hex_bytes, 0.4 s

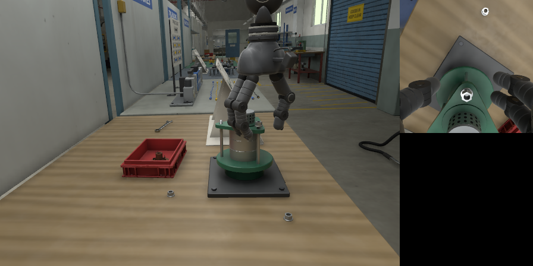R 129 177 623, 0 100 -1, -89 0 -45, 74, tips 0 -49 177, 15 47 178, -15 47 178. Base. Camera 329, -1 29 96, 100 4 0

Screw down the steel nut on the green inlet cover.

7E782577F80080080083E800800800800800800800800800800800800
